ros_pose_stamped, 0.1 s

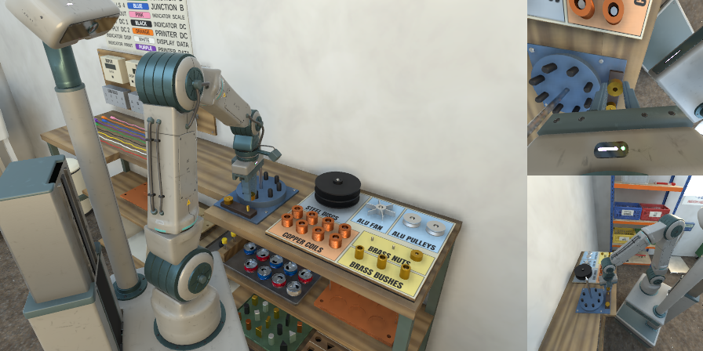R 288 282 86, 0 0 -100, -65 -76 0, 27. Base. Camera 78 -622 668, 23 84 -49, 96 -29 -4
pose: {position: {x: 0.2875, y: 0.2820, z: 0.0857}, orientation: {x: -0.937, y: 0.348, z: 0.000, w: 0.002}}
gripper: {position: 0.0271}
base: {forward: 0.0000, left: 0.0000, turn_left: 0.000}

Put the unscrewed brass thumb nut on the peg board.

pose: {position: {x: 0.3190, y: 0.2539, z: 0.0902}, orientation: {x: -0.912, y: 0.409, z: 0.002, w: 0.001}}
gripper: {position: 0.0161}
base: {forward: 0.0001, left: 0.0000, turn_left: 0.000}
